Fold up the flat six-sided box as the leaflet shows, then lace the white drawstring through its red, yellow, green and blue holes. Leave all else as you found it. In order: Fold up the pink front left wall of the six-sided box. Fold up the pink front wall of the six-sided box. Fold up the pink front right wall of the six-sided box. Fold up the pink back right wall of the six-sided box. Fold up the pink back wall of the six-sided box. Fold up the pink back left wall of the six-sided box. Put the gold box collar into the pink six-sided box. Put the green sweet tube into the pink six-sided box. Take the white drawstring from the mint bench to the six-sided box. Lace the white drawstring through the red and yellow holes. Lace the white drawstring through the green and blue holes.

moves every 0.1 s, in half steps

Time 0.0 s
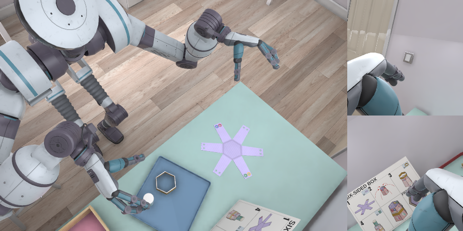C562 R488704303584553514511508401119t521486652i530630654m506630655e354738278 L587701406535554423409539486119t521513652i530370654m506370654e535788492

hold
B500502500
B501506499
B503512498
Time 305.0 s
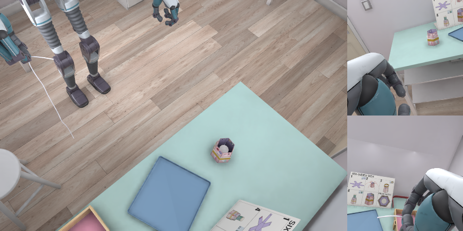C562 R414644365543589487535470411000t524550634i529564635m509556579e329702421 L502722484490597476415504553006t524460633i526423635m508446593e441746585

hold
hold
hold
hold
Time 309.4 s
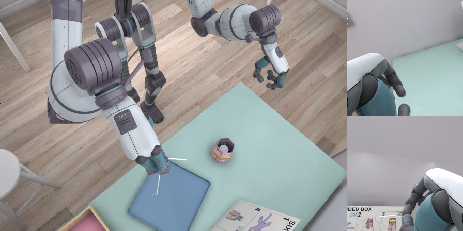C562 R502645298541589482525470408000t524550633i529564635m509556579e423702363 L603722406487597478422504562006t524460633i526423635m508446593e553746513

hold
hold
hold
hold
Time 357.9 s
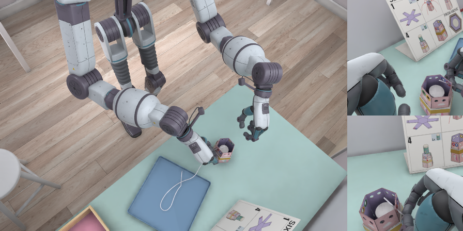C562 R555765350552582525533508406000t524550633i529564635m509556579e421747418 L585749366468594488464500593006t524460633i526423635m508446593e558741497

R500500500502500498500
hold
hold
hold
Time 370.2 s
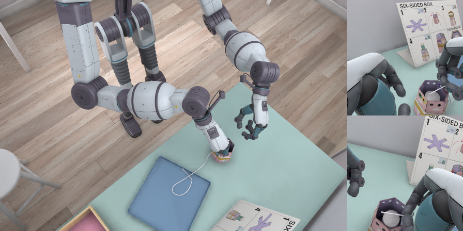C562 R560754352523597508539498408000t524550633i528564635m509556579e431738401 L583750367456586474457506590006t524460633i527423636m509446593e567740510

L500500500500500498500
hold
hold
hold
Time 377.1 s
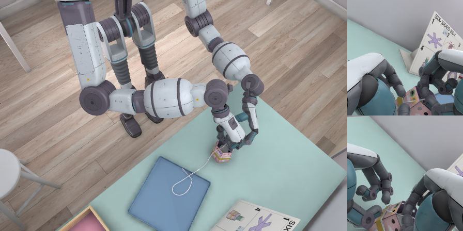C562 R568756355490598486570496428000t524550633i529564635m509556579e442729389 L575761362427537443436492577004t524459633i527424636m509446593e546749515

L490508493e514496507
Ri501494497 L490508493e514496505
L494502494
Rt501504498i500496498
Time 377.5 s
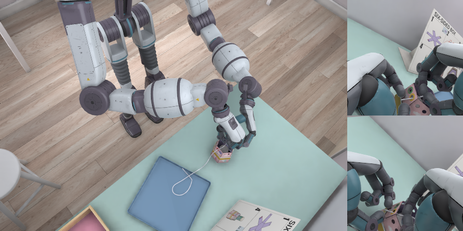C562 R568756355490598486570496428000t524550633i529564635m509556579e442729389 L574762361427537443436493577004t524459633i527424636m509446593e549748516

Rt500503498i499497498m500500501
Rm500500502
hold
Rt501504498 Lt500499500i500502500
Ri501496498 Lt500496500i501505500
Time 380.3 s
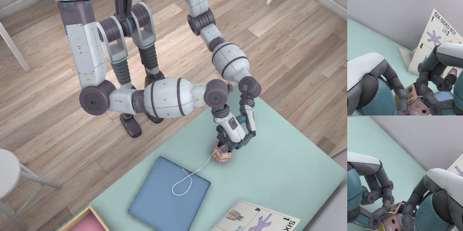C562 R568756355490598486570496428000t524549633i528564635m509556579e442729390 L573762361427537443436492577000t524451634i528436635m509445580e549748516

R500496500t501502499i500500499m500500507
Rt500497500i499506500m500498509
R500498500t501493500i499510500m500499510
Rt501490500i499512500
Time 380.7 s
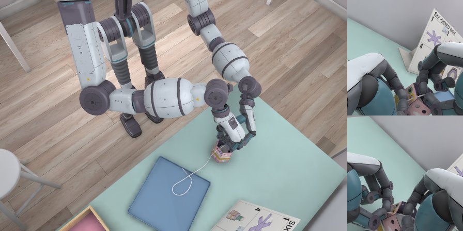C562 R568755355490598486570496428000t524547633i527570635m509554588e442729389 L573762361427537443436492577000t524451634i528436635m509444578e549748516

Rm500500503
Rt500497500i500503500m500500502
R500498500i500499500
R500484502
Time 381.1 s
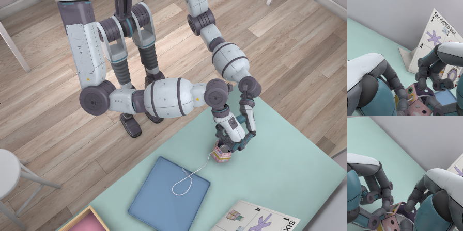C562 R568755355490598486570496428005t524540633i527577635m509554593e442729389 L573762361427537443436492577000t524451634i528436635m509444578e549748516

R498470500 L502500502502500498500
R494470494506500494500 L508498506506500492500
R485482487511500487500 L517496511511498483500
R475494479517498481500e451502493 L521494515515498479500
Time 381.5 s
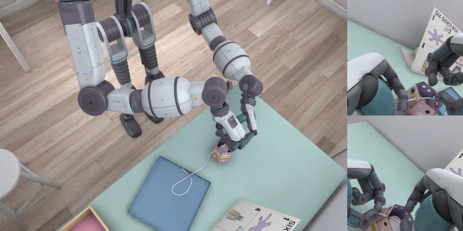C562 R566750354495599490569496428004t524540633i527576635m509554593e440728388 L576762362430544444435493576000t524451634i528436635m509444578e551748518

R470498472523496477500e438504496 L521494517515498475500
R466502466527496474500e434506500 L523494517514500473500
R466502466526498472500 L525496519516500471500
R466502466524498472500 L529496518516500467500
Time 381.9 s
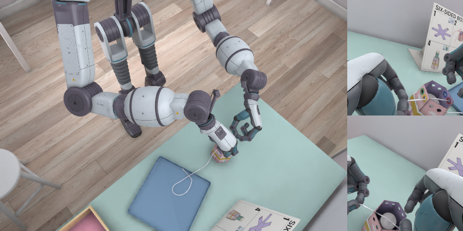C562 R560750349513599507571496429004t524540633i527576635m509554593e427729388 L581762366441563449433498575000t524451634i528436635m509444578e556746520

R466502466524496472500 L529498518516500465500
R466502466526496472500 L529498518516502465500
R466504468526498472500 L531500520516502467500
R472504472521498477500 L537500524512502473500
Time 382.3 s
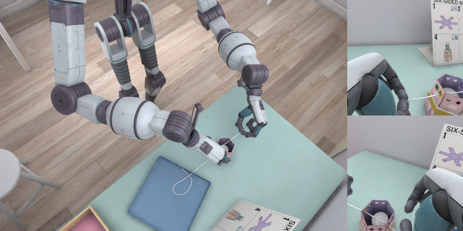C562 R554750343531592525571495430004t524540633i527576635m509554593e415730389 L588762371459581458434506575000t524451634i528436635m509444578e561743522

R479504479517498481500 L544504529509502479500
R489500489509500489500 L554508537507504482500
L561510540505506486500
L563512540503506488500
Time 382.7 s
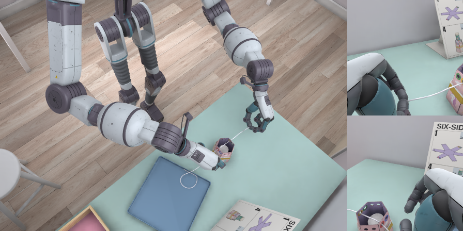C562 R552750340538587532571494430004t524540633i527576635m509554593e411730390 L600764378470588463437511577000t524451634i528436635m509444578e568740528

L563512540503506488500
R500502500 L563512540503506488500
L563510540503506488500
L563512540503504488500
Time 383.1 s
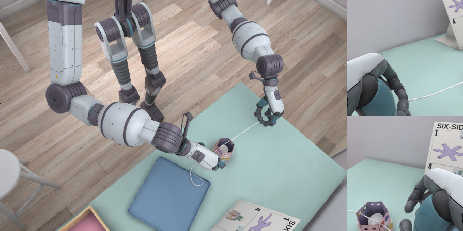C562 R552750340538587532571494430004t524540633i527576635m509554593e411730390 L613766387477591467442515580000t524451634i528436635m509444578e576735535

R500500500 L560512536503506488500
L552510525503512488500
L543508513505520488500
L532506506505526486500
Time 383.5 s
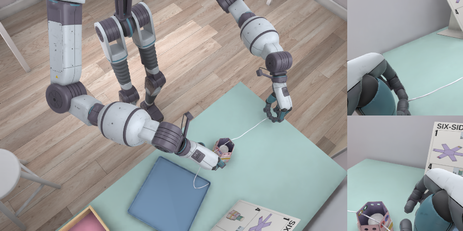C562 R552750340538587532571494430004t524540633i527576635m509554593e411730390 L625769393483594471451517586000t524451634i528436635m509444578e583729538

L526506502505530486500
L522504499503534488500
L522502497503532488500
L514502497504520492500
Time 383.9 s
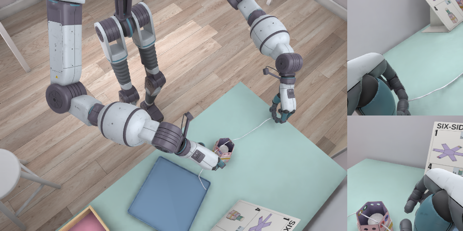C562 R552750340538587532571494430004t524540633i527576635m509554593e411730390 L630770393487597478474519595000t524451634i528436636m509444578e592722536

hold
hold
hold
hold
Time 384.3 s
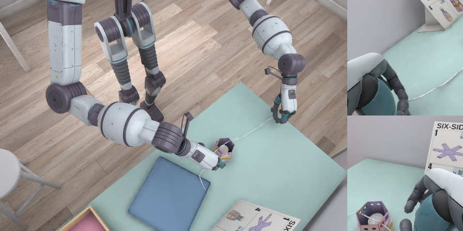C562 R552750340538587532571494430004t524540633i527576635m509554593e411730390 L631770393488597479477518596000t524451634i528436636m509444578e593721535

hold
hold
hold
L508502498502514494500
L518504495503528490500
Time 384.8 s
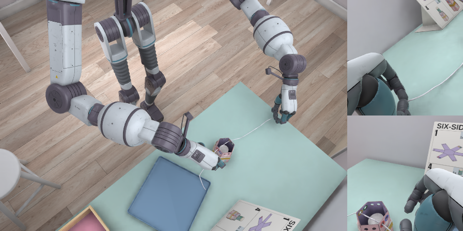C562 R552750340538587532571494430004t524540633i527576635m509554593e411730390 L632771393489598481485518597000t524451634i528436636m509444578e594720535

L524502493503534488500
L520506493505536486500
L515504491505536486500
L513502487505534486500
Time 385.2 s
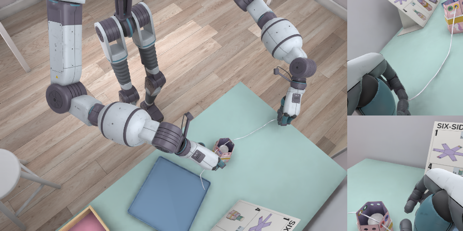C562 R552750340538587532571494430004t524540633i527576635m509554593e411730390 L636772391495599486512515598000t524451634i528436636m509444578e598716527

L511502485505534488500
L507504486505534490500
L505502484503534490500
L503502482503536490500
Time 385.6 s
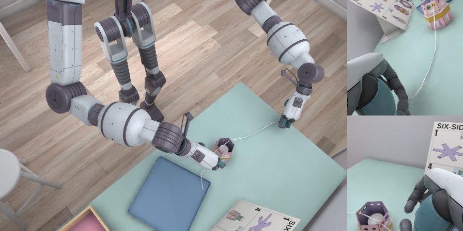C562 R552750340538587532571494430004t524540633i527576635m509554593e411730390 L638772388501599489538510592000t524451634i528436636m509444578e600712517

L503500480505536490500
L499500478506536492500
L497502478506534492500
L495502476505534490500
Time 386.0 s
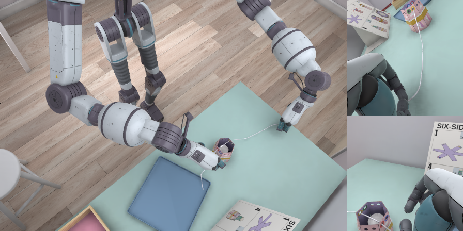C562 R552750340538587532571494430004t524540633i527576635m509554593e411730390 L638773383505599491561504579000t524451634i528436636m509444578e602709505

L495500476505536490500
L492498474503536490500
L491500477505536490500
L489502479506534492500
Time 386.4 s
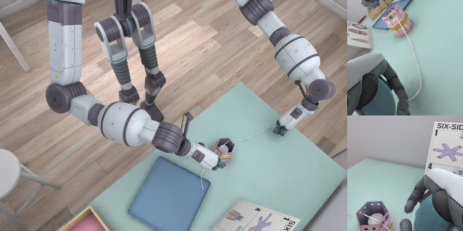C562 R552750340538587532571494430004t524540633i527576635m509554593e411730390 L636773378511599492580496560000t524451634i528436636m509444578e601704493

L489500477506532492500
L482502473504530492500
L466500464504526494500
L451502455504522496500
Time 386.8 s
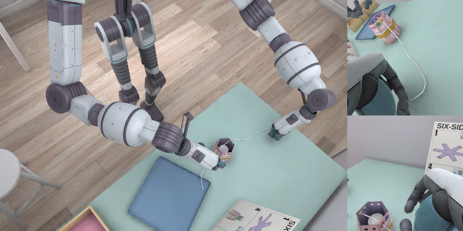C562 R552750340538587532571494430004t524540633i527576635m509554593e411730390 L631773372514599492590491542000t524451634i528436636m509444578e599700481

L441500449502518498500
L439500454502518498500e481492457
L437500456502518498500e482492459
L437498456502518498500e475492455
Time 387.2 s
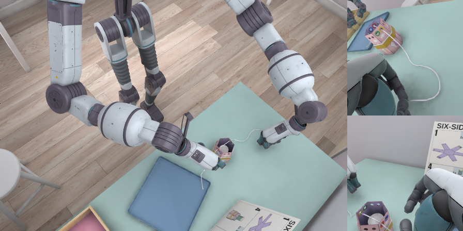C562 R552750340538587532571494430004t524540633i527576635m509554593e411730390 L618774362515599491595489529000t524451634i528436636m509444578e595699471

L437502456502518498500
L439500456502518498500
L441502459502516500500
L452500465500514500500
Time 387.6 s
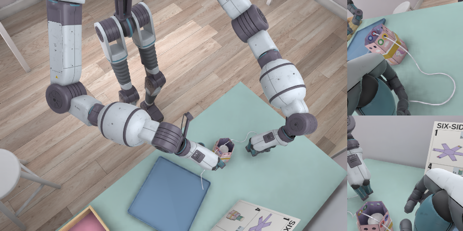C562 R552750340538587532571494430004t524540633i527576635m509554593e411730390 L605774352514598490598487516000t524451634i528436636m509444578e588697461

L473498478
hold
L500502502500500500500
hold
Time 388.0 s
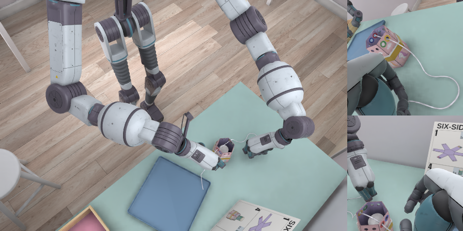C562 R552750340538587532571494430004t524540633i527576635m509554593e411730390 L603774351514598490598487514000t524451634i528436636m509444578e586697458

L500500500
hold
L498500496
L494504492
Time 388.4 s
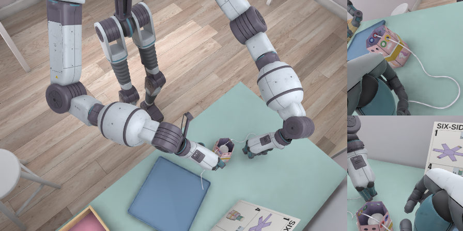C562 R552750340538587532571494430004t524540633i527576635m509554593e411730390 L602774350514598490598487514000t524451634i528436636m509444578e586697458

L489506489
L489506487
L493504490t501492496i502508495m500501501
Lt500499498i500500498m500501506
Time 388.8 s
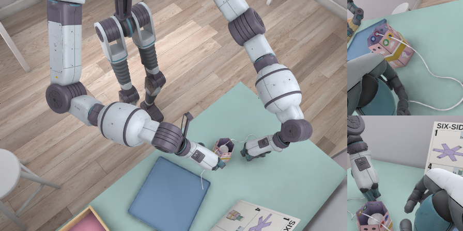C562 R552750340538587532571494430004t524540633i527576635m509554593e411730390 L601775348514598490598487514000t525451634i529436636m509444579e583696455

Lt500507499i499491499m500501510
Lt500509500i498488500m500498510
Lt500509501i498488501m500499508
L498500498i499494501m500501505
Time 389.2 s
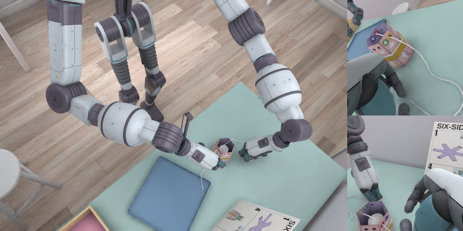C562 R552750340538587532571494430004t524540633i527576635m509554593e411730390 L601775348514598490598487514006t524460633i526423635m509444591e583696455

Lt500502500
Li500501500
hold
hold
L504480504
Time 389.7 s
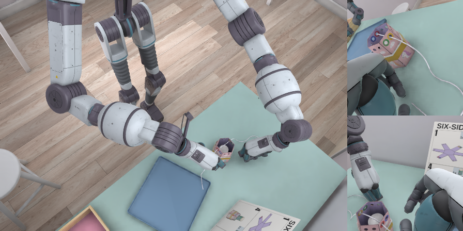C562 R552750340538587532571494430004t524540633i527576635m509554593e411730390 L600775348514598490598487514006t524461633i526423636m509446593e583696455

L506460508
L509454512500496500500
L507466514500492500500
L507482510500484502500
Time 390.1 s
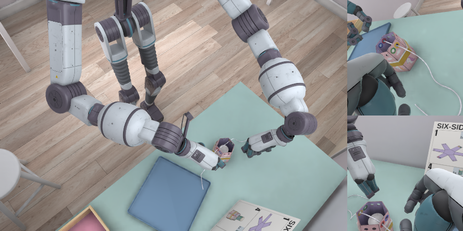C562 R552750340538587532571494430004t524540633i527576635m509554593e411730390 L602766350515598490597487518006t524461633i526423636m509446592e588697460

L504492504498476502500
L502498502496472502500
L502500504496468504500e514518539
L502496504496466504500
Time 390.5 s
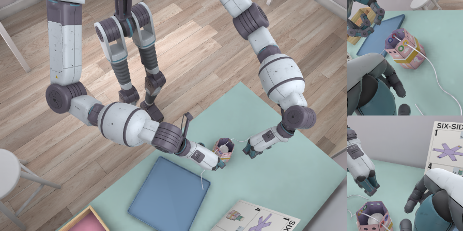C562 R552750340538587532571494430004t524540633i527576635m509554593e411730390 L603765351515599492591489540006t524461633i526423636m509446592e590700467

L502496504496464502500
L500502506496464502500
L502500506496464502500
L502498504496464502500
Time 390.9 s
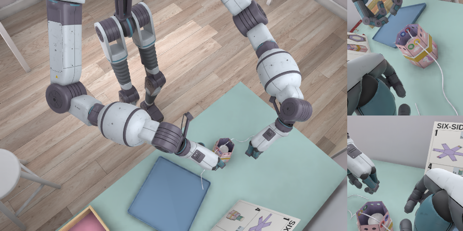C562 R552750340538587532571494430004t524540633i527576635m509554593e411730390 L603765352515599494577492563006t524461633i526423636m509446592e592705476

L502500506496464502500
L504502506496464502500
L502502506494464502500
L502502506494462502500
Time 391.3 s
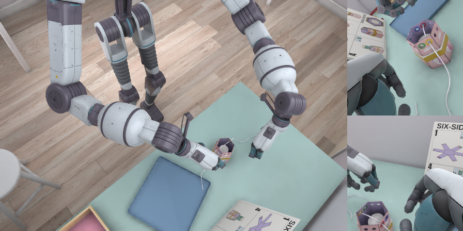C562 R552750340538587532571494430004t524540633i527576635m509554593e411730390 L604765353515599495557495582006t524461633i526423636m509446592e593710484

L502502508496462502500
L502498506496464502500
L502500506496464502500
L504502506496464502500
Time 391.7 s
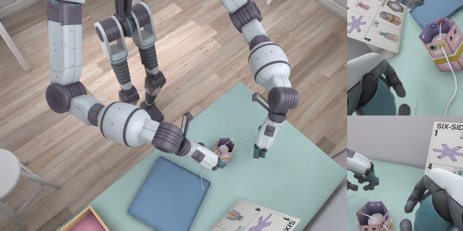C562 R552750340538587532571494430004t524540633i527576635m509554593e411730390 L604765355513599497533498594006t524461633i526423636m509446592e592714490

L502502506496464502500
L502500506496464500500
L502502506496464500500
L502500506496464502500
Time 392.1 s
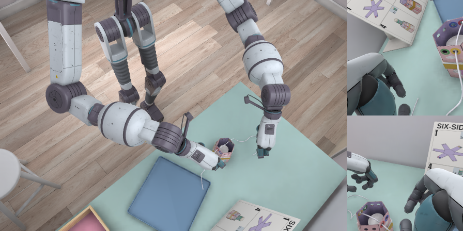C562 R552750340538587532571494430004t524540633i527576635m509554593e411730390 L605765356512599498506502600006t524461633i526423636m509446592e589719495

L502500506498462502500
L502500506498462500500
L502504506498464500500
L502500504496464500500
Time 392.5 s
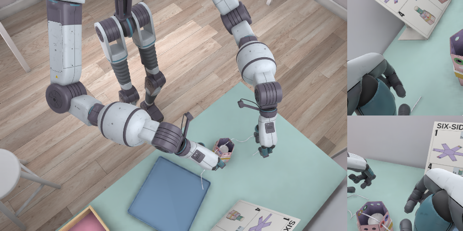C562 R552750340538587532571494430004t524540633i527576635m509554593e411730390 L606765357510599499478504598006t524461633i526423636m509446592e584724497

L502500506498464502500e478520499
L502500506498464502500
L502502506498464500500
L500502506498462500500
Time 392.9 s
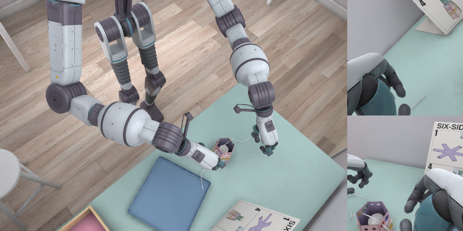C562 R552750340538587532571494430004t524540633i527576635m509554593e411730390 L606765359508600499453505588006t524461633i526423636m509446592e579728496

L502500506498462500500
L500502506498464500500
L500502506498464500500
L502500504498464502500
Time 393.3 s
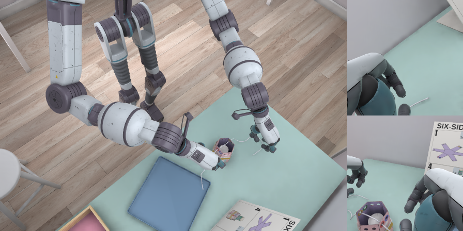C562 R552750340538587532571494430004t524540633i527576635m509554593e411730390 L607765360507600499433506574006t524461633i526424636m509446592e572732494

L502500506498464502500
L500504506500464500500
L500504506500468500500e479506479
L500500502500472500500
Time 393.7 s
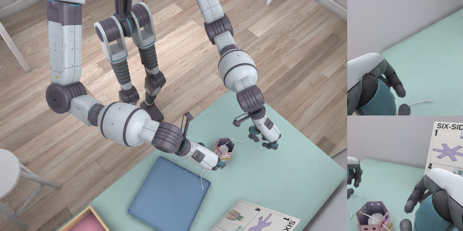C562 R552750340538587532571494430004t524540633i527576635m509554593e411730390 L607765361505600498415506552006t524461633i526424636m509446592e566735490

L502500504500476500500
L500500502500478500500e499494486
L500502504500478502500e515486491
L502500502500486500500
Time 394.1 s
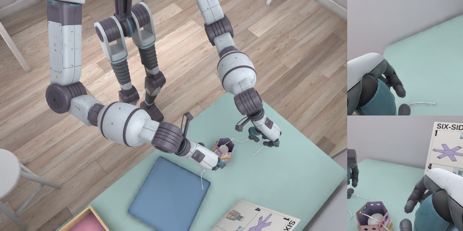C562 R552750340538587532571494430004t524540633i527576635m509554593e411730390 L608765362505600498407505537006t524461633i526424636m509446592e566733487

hold
hold
L500498500
hold
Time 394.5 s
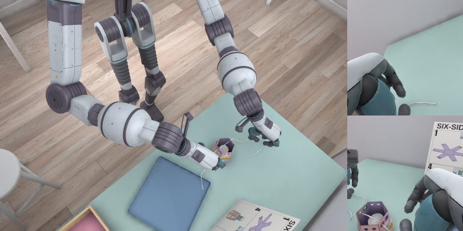C562 R552750340538587532571494430004t524540633i527576635m509554593e411730390 L608766362505600498407505536006t524461633i526424636m509446592e566733486

hold
L512520497500508500500t500499500
L522540497500516500500i500501500
L526548496498520502500
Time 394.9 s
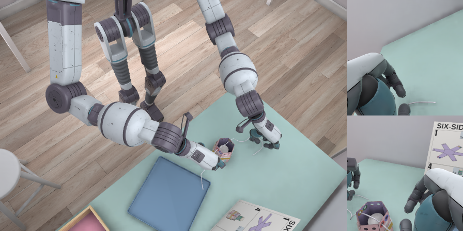C562 R552750340538587532571494430004t524540633i527576635m509554593e411730390 L610771361505600499410505543005t524460633i526424636m509446592e567733488

L524542497498518502500t500499500
L516524499498512500500
hold
hold
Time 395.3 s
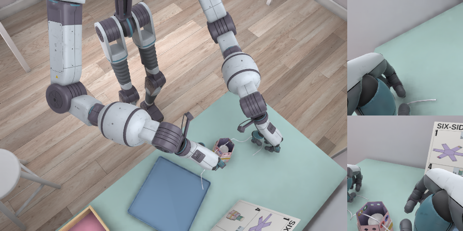C562 R552750340538587532571494430004t524540633i527576635m509554593e411730390 L613775361504600497413505550004t524459633i526424636m509446592e569733490

hold
L500502500
L500506500
L500510500
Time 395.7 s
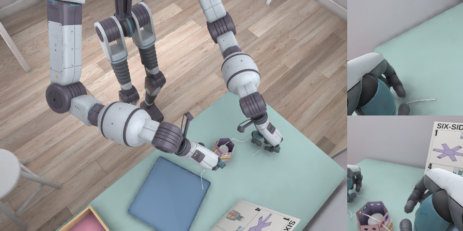C562 R552750340538587532571494430004t524540633i527576635m509554593e411730390 L613776361504600497413505550004t524459633i526424636m509446592e569733490

L500512500
L500510500e504498500
L500510500
L502510500
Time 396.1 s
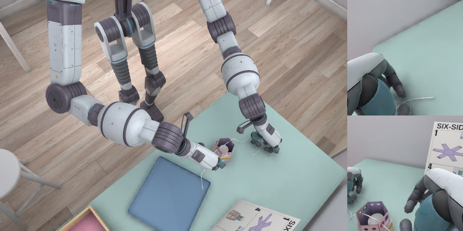C562 R552750340538587532571494430004t524540633i527576635m509554593e411730390 L613778361504600497413505549004t524459633i526424635m509446592e569733490

L500512500
L500500500
Li500499500
hold
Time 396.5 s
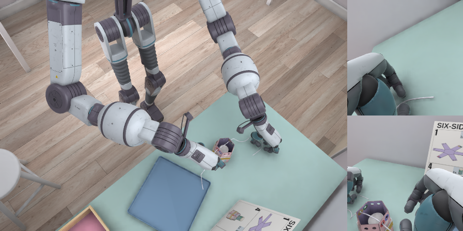C562 R552750340538587532571494430004t524540633i527576635m509554593e411730390 L613778361504600497413505550004t524459633i527424635m509446592e569733490

hold
L500500500
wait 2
L500502500
L500504500502500500500t500498500i500502500
R500500500 Lt500495500i501505500
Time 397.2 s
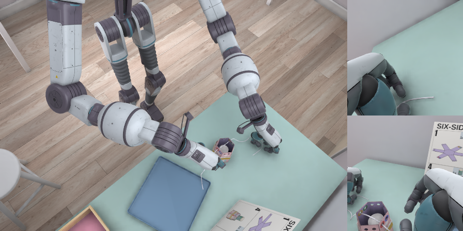C562 R552750340538587532571494430004t524540633i527576635m509554593e411730390 L613778361504600498413505550003t524458633i527425635m509446592e569733490

L500506500
Li501504500
Lt500497501i500504501
Li500504501
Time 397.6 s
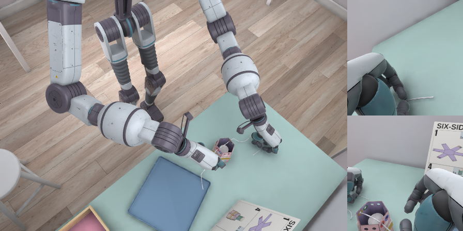C562 R552750340538587532571494430004t524540633i527576635m509554593e411730390 L613778361504600498413505550000t524453633i528431635m509446592e569733490

Lt500497501i500504501
Lt500496500i500504501
Lt500496500
Lt500497498i500503499m500500499
